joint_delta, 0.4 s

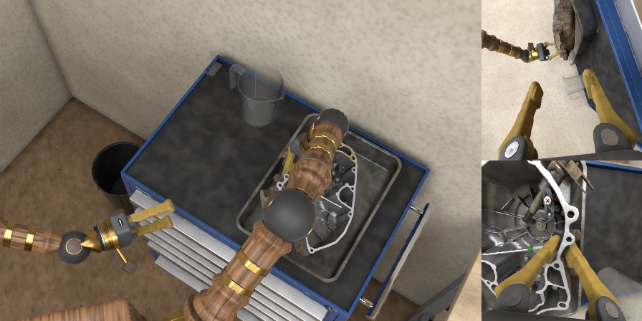R joints 148 42 -22 71 -5 -78 20, 400 -550 113, -7 36 -93, 86 49 12, 6. L joints 98 6 74 115 -13 32 19, 344 -240 157, 21 -97 -14, -3 14 -99, 72. Torso joints 437. Camera -148 -283 1377, 43 -11 -89, -21 -98 2

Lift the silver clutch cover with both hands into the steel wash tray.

R443456485496477510540494 L500500500501500501500500
